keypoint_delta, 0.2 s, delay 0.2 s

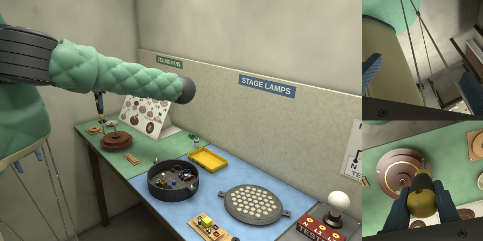R -431 461 1250, -1 100 -1, -59 0 81, 31. L -746 687 1054, 48 74 -47, 86 -50 9, 110. Base. Camera 679, -1 41 91, 100 2 0

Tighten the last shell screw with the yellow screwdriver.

R499495500513500536490500462 L500500500500500500500500500 B500500500
